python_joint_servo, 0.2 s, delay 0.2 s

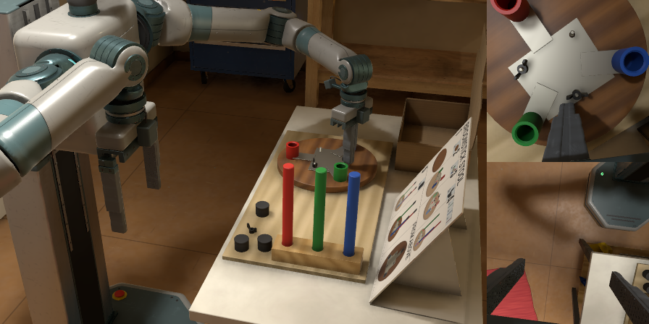R joints 100 81 -67 140 -63 109 -115, 331 -389 330, 0 0 -100, 2 100 0, 128. L joints 72 50 -80 97 78 -87 20, 613 324 65, 0 0 -100, 44 90 0, 0. Torso joints 661. Base. Camera 776 -1236 944, -25 83 -50, 96 27 -2
right.servo_j([1.739, 1.417, -1.164, 2.444, -1.100, 1.899, -2.005])
right.gripper.move(0.128)
left.servo_j([1.254, 0.873, -1.400, 1.700, 1.361, -1.522, 0.355])
left.gripper.move(0.000)
torso.move(0.661)
base.move(0.000, 0.000, 0.000)

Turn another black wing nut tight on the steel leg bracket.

left.servo_j([1.225, 0.980, -1.390, 1.811, 1.362, -1.509, 0.360])
